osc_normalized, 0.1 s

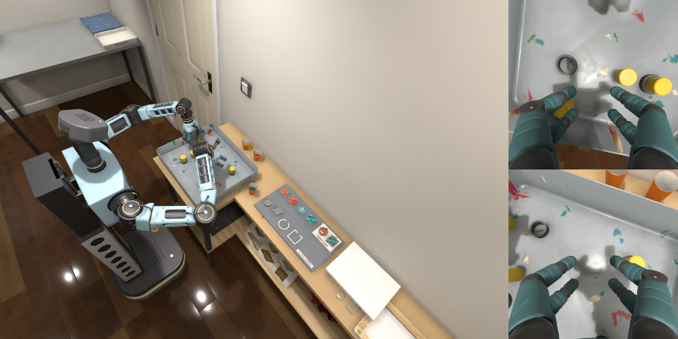R 558 -89 80, 47 18 -86, 38 -93 1, 44, tips 19 -30 131, 19 30 131, -19 30 131, -19 -29 131. L 540 112 72, 5 -22 -98, -98 -21 -1, 45, tips 19 30 131, 19 -31 131, -19 -30 131, -19 30 131. Base. Camera 91 -847 1174, 43 43 -79, 78 -63 8

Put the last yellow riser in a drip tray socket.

[-0.050, 0.135, 0.003, 0.039, -0.089, -0.005, 0.21, 0.000, 0.000, 0.000, 0.000, 0.000, 0.000, 0.000, 0.000, 0.000, 0.000, 0.000, 0.000, 0.053, 0.015, -0.001, 0.025, 0.012, -0.078, 0.19, 0.000, 0.000, 0.000, 0.000, 0.000, 0.000, 0.000, 0.000, 0.000, 0.000, 0.000, 0.000, 0.000, 0.000, 0.000]
